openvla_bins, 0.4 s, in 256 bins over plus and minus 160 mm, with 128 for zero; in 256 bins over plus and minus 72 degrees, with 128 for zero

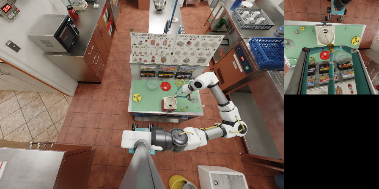R 306 8 855, -20 29 94, -83 -55 -1, 13, tips 0 -14 199, 11 5 200, -11 6 200. Base. Camera 2027, -1 -40 -92

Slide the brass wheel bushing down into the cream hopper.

129 130 133 128 128 128 0 128 127 128 130 129 129 125 129 130 128 128 128
